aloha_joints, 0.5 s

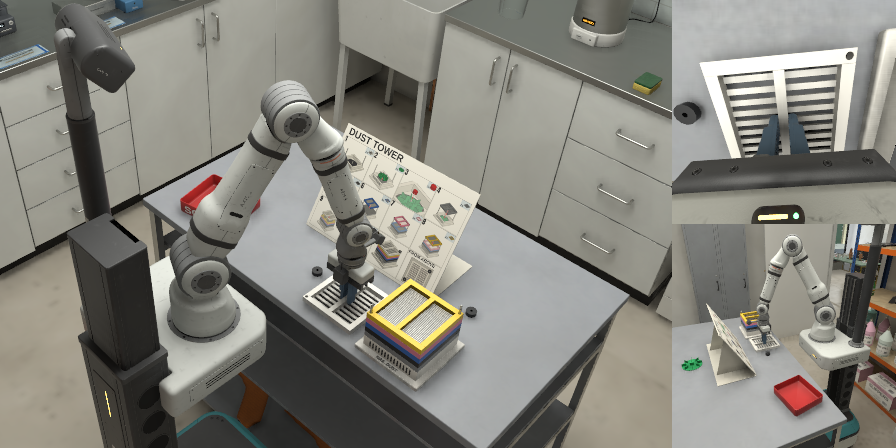R joints 25 24 137 0 20 -27, 381 -152 874, 0 0 -100, 2 -100 0, 11. Torso joints 512. Base. Camera -685 -1038 2283, 57 50 -65, 70 -72 6
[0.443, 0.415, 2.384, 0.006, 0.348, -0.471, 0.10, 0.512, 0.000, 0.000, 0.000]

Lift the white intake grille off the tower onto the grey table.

[0.443, 0.438, 2.383, 0.006, 0.325, -0.471, 0.25, 0.512, 0.000, 0.000, 0.000]
